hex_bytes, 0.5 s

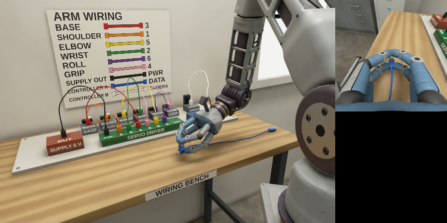R 37 325 614, -74 45 -49, -58 -7 81, 0, tips 18 -3 145, 18 6 145, -18 13 146, -18 -12 146. Camera 376, -1 34 94, 100 4 0

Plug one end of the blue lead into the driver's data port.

90C95870395D56A4F0FF1800800800800800800800800800800800800
